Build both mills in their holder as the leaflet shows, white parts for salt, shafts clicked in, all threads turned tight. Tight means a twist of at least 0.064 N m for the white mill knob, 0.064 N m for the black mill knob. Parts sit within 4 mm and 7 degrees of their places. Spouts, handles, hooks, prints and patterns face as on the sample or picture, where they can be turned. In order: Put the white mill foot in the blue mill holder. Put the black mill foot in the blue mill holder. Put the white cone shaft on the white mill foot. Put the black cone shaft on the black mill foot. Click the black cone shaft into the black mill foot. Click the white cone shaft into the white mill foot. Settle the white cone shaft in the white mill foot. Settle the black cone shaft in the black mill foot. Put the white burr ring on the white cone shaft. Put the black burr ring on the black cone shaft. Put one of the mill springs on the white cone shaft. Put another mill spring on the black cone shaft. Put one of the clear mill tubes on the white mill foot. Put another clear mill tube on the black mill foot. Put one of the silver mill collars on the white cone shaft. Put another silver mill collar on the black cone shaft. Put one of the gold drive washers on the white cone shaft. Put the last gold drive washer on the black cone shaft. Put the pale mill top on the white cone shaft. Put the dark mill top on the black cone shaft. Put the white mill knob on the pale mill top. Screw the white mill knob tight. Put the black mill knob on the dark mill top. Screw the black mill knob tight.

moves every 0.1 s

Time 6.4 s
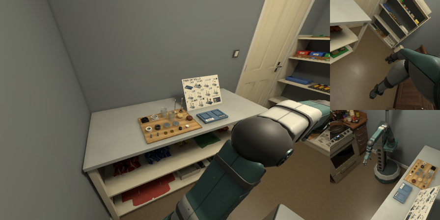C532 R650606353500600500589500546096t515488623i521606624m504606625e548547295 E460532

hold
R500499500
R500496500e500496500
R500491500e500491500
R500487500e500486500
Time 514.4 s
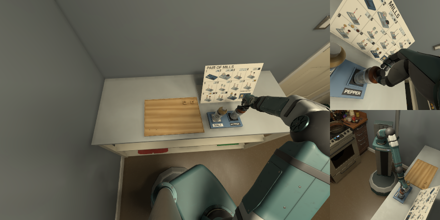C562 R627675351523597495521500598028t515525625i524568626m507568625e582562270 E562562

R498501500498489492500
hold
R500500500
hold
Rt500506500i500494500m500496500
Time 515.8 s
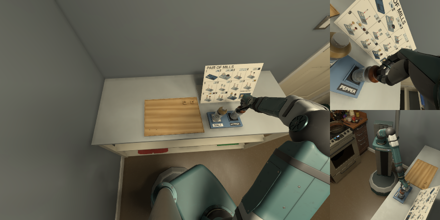C562 R627675351530595496513500599018t515529624i525563626m506563625e581562270 E562562

R502499500501509507500m500496499
R503499500504517513500i499494498
R504499499507525518500
R504499498510531521500
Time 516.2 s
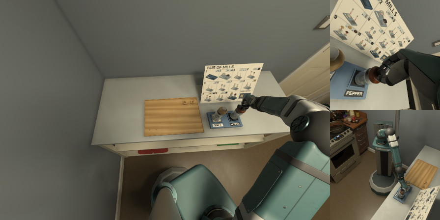C562 R627675351512599496535500594018t515529624i524562626m506563625e582562269 E562562

R504499498512534521500t501510498
R504500497514533519500
R503500496515529516500m500496498
R502500497513521511500
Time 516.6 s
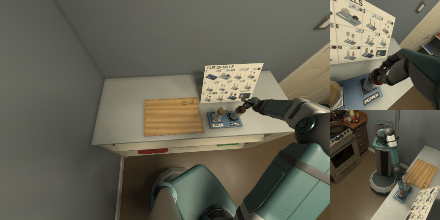C562 R628675351486598516574500568018t514530625i524562626m506563625e584561268 E562562

R501500498509514507500t502510497
hold
R501499499501502501500
Rt501508498m500497499
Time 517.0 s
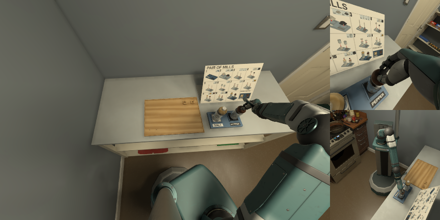C562 R628675350482595525582500558018t515530624i524562626m506562625e584561267 E562562

R500499500
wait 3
Rt501504499i499498499m500499499
Rt500501500i500500501m500499500
Rt500498500i500502500m500502500
Rt500496500i500504500m500504500
Rt500496500i500504499m500505500
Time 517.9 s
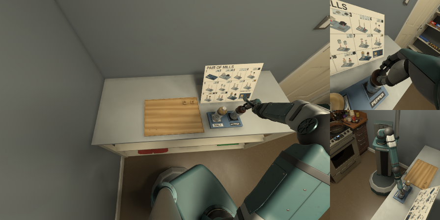C562 R628675350482595525582500558024t515526624i524565626m506565625e584561267 E562562

Rm500503500
Ri500504500m500502500
hold
Rt501500500i500502500
Rm500501501
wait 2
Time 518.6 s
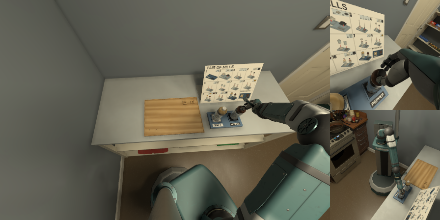C562 R628675350482595525582500558030t515524625i524569625m506569626e584561267 E562562

R500500501496494497500t500501500i499499500
R499500502491486492500
R498500504486474486500
R496500504482465480500
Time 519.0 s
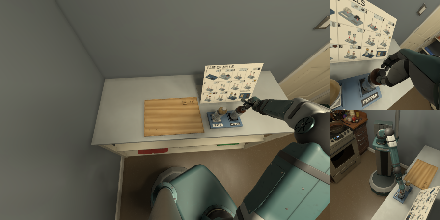C562 R628675351493599507563499578028t515525625i523568625m506569626e584562268 E562562

R495499503483460476500
R495500501487461475500
R495500500492469479500
R497501500495479485500
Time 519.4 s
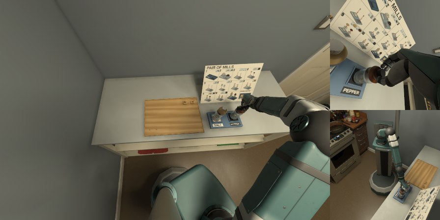C562 R627675351525597495518500598028t515525625i523568625m506569626e582562270 E562562

R499500500498489492500
R499500500
hold
hold
R500500500500500500500t500505500i500495500m500494500
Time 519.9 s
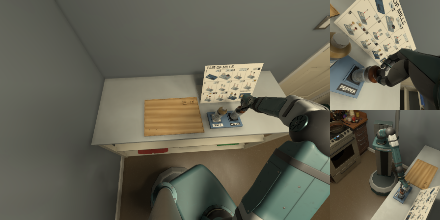C562 R627675351530595496512501599028t515525625i523568625m506569626e581561270 E562562

hold
Rt500505500i500495500m500494500
Rt500499500i500495500m500494500
Rt500502500i500499500m500499500
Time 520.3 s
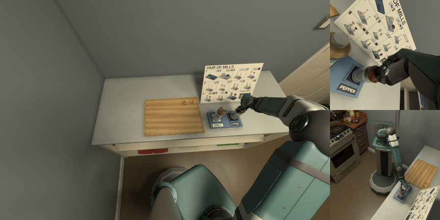C562 R627675351530595496512501599021t515527625i524563626m506562626e581561270 E562562

Rt500506498i500498499m500498498
Rt501512497i500498499m500497498
Rt501513496i499496498m500495497
R500500500500501501500m500495498
R501500500501504503500t500511497i499495498
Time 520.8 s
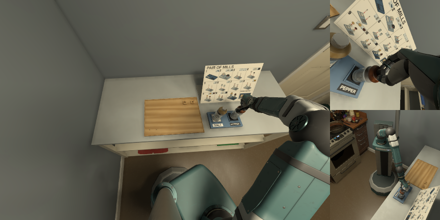C562 R627675351529596495513501599018t516530624i523563625m506563625e581561270 E562562

R502499500502509507500
R503499500504517513500
R504499500506525518500
R505499498510531521500
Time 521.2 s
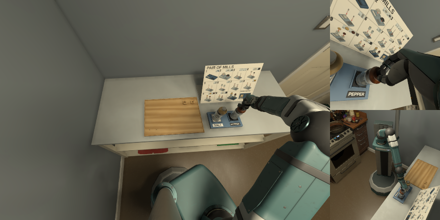C562 R628675351508600497541500591018t515530624i524563625m506563625e582562269 E562562

R504499497513534521500
R503500497514533519500
R503500497515529516500
R502500497512521511500
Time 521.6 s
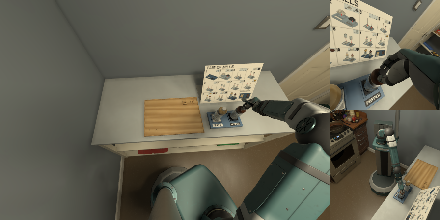C562 R628675350485597519576500565018t514530624i524563625m506563625e584561268 E562562

R501500497509514507500t502510497
R501500499505507504500
hold
R500499500500500500500
hold
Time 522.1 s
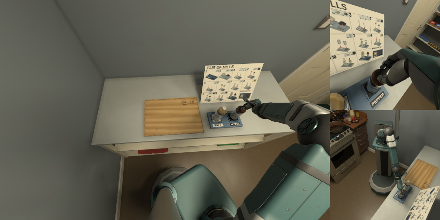C562 R628675350482595525582500558018t515530624i524563625m506562625e584561267 E562562

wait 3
Rt501505499i500498499m500497499
Rt499500500i500499500m500499500
Rt500498500i500502500m500502500
R500500500t500497500i500504500m500504500
Rm500504500
Rt500498500i500502500
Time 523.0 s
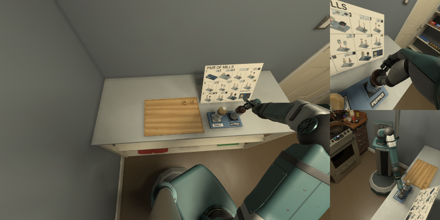C562 R628675350482595526582500558026t514526624i524567625m506566625e584561267 E562562

Ri500501500m500502500
Ri500501500m500502500
hold
Ri500502500
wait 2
R500500501496493497500t501500500
R499500502491485492500
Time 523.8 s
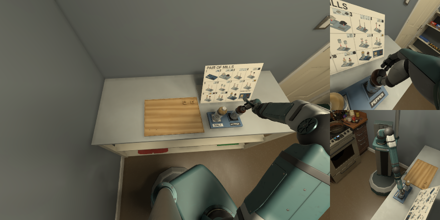C562 R628675351483596523580500560028t514525624i524569625m507568625e584561268 E562562

R498499503486474486500
R496499504482465481500
R495500503483461476500
R495500502487461475500
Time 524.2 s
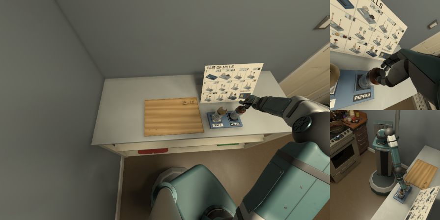C562 R628675351505600498544500590028t515525624i524569625m507568625e583562269 E562562

R495500500492469479500
R496500500495479485500
R498501500498489492500
hold
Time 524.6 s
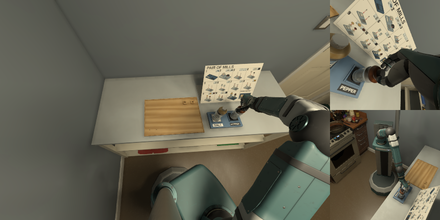C562 R627675351530595496513501599028t515525624i524569625m507568625e581561270 E562562

hold
R500500500500500500500
hold
Rt500504500i500497500m500495500
hold
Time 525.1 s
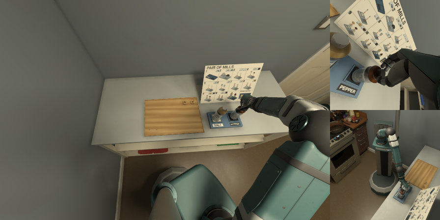C562 R627675351530595496512501599025t515527624i524568625m507566625e581562270 E562562

Rt500504500
Rt500499500i500497501m500495500
Ri500497501m500495500
Ri500496500m499500500
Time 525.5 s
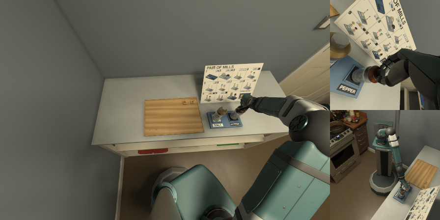C562 R627675351530595496512501599022t515526624i524564626m507562626e581562270 E562562

Ri500494500m500501500
R500500499i500494500
Rt500501500i500499500m500499500
Rt500505499i499499499m500497499
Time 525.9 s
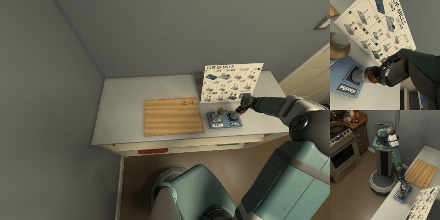C562 R627675351530595496512501599021t515526624i524561626m506563626e581561270 E562562

R500500499500501501500t500507499
R501499500501504503500t500507499i499497499m500496499
R502499500502509507500t501507499i499496499
R503499500504517513500i500495499m500495499
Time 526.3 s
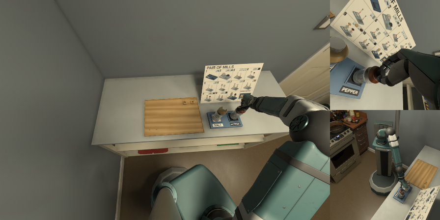C562 R627675351523597495521500598019t515528624i524562626m506562626e581562270 E562562

R504499499506525518500
R505499498510531521500m500496498
R504499497513534521500t501507498
R503500496514533519500
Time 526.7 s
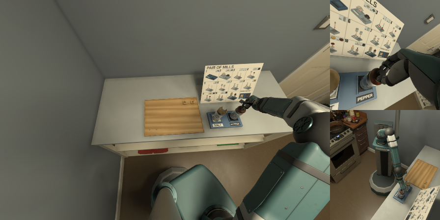C562 R628675351493600506562499578018t515528624i524561626m507561625e583562269 E562562

R503500496515529516500
R502500497512521511500
R501500498509514507500
hold
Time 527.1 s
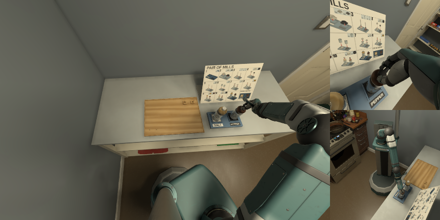C562 R628675350482595525581500558018t514528624i524561626m507562625e584561268 E562562

R500500499502502501500
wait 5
Rt501503499i499498499m500498499
Rt500499500i500499500m500499500
Rt500498500i500502500m500502500
Rt500496500i500504500m500504500
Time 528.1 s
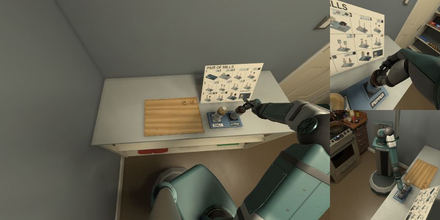C562 R628675350482595526582499558020t514526624i525561626m507562625e584561268 E562562

Rt500496500i500505500m500505500
Rt500498500
Rt500501500i500505500m500503500
Rt501501500m500502500
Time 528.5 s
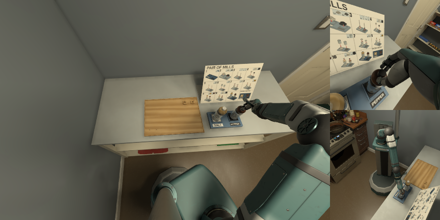C562 R628675350482595526582499558028t514524624i524567626m507567625e584561268 E562562

hold
hold
hold
R500499501495494497500i499499500
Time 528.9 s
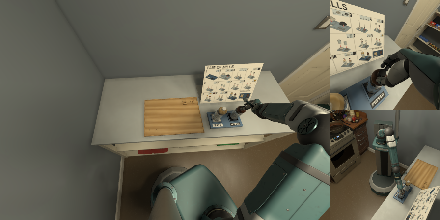C562 R628675350483595525581500558029t515524624i524569626m507568625e584561268 E562562

R500499502490486493500t500501500
R498499504485474486500
R496500504483465480500
R495500503484460476500
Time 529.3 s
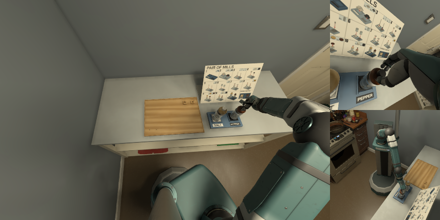C562 R628675351501600501551499586028t515525624i523568626m507568625e583562269 E562562

R495500502487461475500
R495500501491469479500
R497501500495479485500
R499501499498489492500
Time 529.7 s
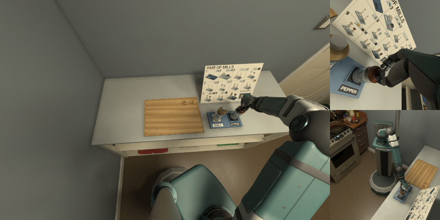C562 R627675351529596495513501599028t515525624i523568626m507568625e581562270 E562562

R499500499500496497500
hold
hold
Rt500504500i500494500m500495500
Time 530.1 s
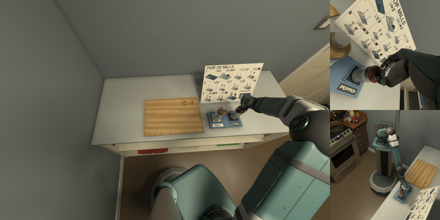C562 R627675351530595496512500599028t515525624i523568626m507568625e581561270 E562562

hold
Ri500494499
Rt500499500i500494499m500495500
Ri500499500m500495500
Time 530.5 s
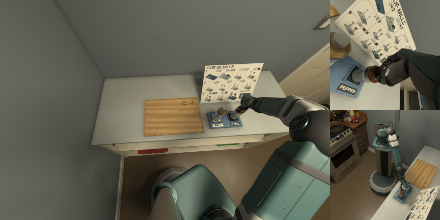C562 R627675351530595496512500599021t515527624i524562625m507563625e581561270 E562562

Rt500501500m499500500
R500500500t501506499i500499499m500500499
Rt501511498i500497499m500499499
R501500500500501501500t501508499m500497499
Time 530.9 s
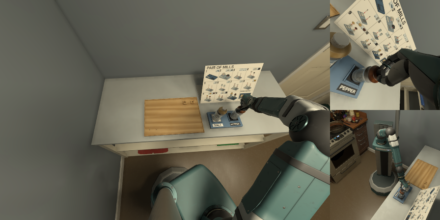C562 R627675351530595496512501599019t515529624i524562625m507563625e581561270 E562562

R501499500501504503500i499496499m500496499
R502499500502509507500i499495499
R503499500504518513500t500507498
R504499499506525518500t501508498
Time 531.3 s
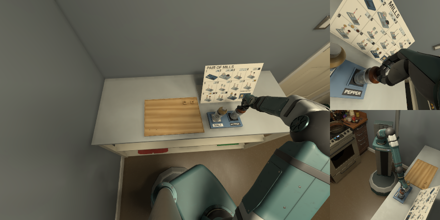C562 R627675351516599495531500595019t514528624i524561625m507563625e582562269 E562562

R504499498509531521500
R504499498512534521500
R504500497515533519500t503509498m499496498
R504500496515529516500t504509498
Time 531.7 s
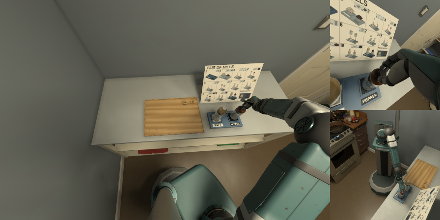C562 R628675351488598513570500571018t513529624i524561625m507563625e584562268 E562562

R503500496512521511500m499495498
R502501497509514507500t505510497
R501500498505507503500i499496498
hold
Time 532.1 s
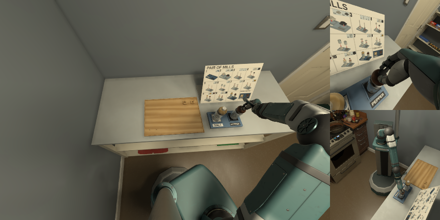C562 R628675350482595526582500558018t513530624i524562625m506563625e584561268 E562562

Rt506509498i499495498
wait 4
Rt503505499i499497499m500498499
Rt499500500i499500500m500500501
Rt500498500i500502500m500502500
Rt500496500i500504500m500504500
hold
Ri500503500m500503500
